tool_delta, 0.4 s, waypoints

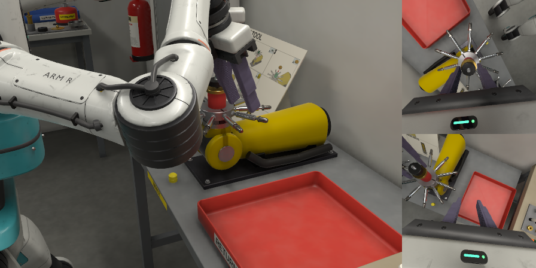R 72 300 759, 33 91 25, 61 0 -80, 46. L 28 329 970, 0 100 0, -100 0 6, 51. Camera 581, -1 44 90, 100 3 0

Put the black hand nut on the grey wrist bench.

L500500500501500603500
